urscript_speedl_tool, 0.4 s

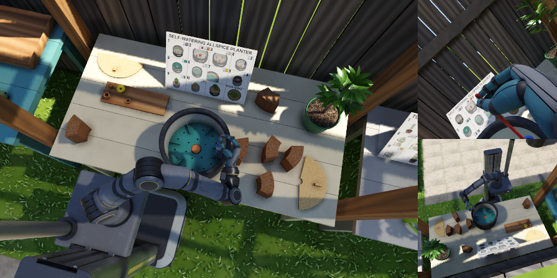R 49 1042 311, -59 0 81, 81 0 59, 1, tips 12 31 104, 17 45 105, 4 46 105. Base. Camera 1395, 0 96 28, 100 0 0

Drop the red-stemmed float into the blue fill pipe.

speedl(in_tool([-0.178, 0.002, 0.003, 0.00, 0.00, 0.00]), a=5)
rq_move(255)
set_thumb([0.000, 0.000, 0.000])
set_index([0.000, 0.000, 0.000])
set_middle([0.000, 0.000, 0.000])
set_base([0.000, 0.000, 0.000])
